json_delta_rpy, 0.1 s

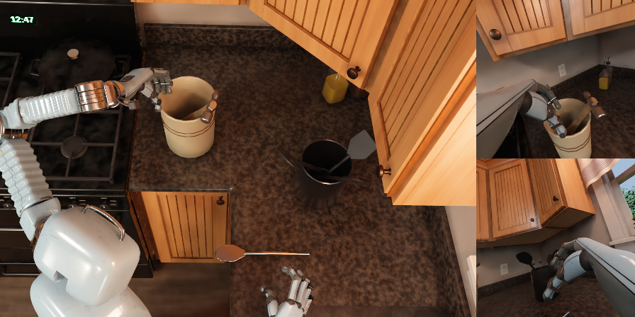R 408 -262 187, 44 79 -43, 84 -18 51, 60, tips 16 49 128, 25 125 127, 6 126 127, -11 126 122, -27 129 106. L 515 287 330, 20 -37 -91, -89 -46 0, 45, tips 16 -58 127, 25 -120 127, 6 -120 128, -11 -120 122, -28 -124 106. Camera 38 -426 1413, 39 34 -86, 70 -71 4

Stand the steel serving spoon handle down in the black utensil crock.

{"right": {"position": {"x": -11.7, "y": 1.4, "z": -11.2}, "rotation": {"roll": -2.9, "pitch": -2.9, "yaw": -0.1}, "grip": 0.52, "thumb": {"thumb_x": 0.0, "thumb_y": 1.6, "thumb_z": 0.0}, "index": {"index_x": 0.0, "index_y": -1.1, "index_z": 0.0}}, "left": {"position": {"x": -0.6, "y": -0.1, "z": 0.8}}}
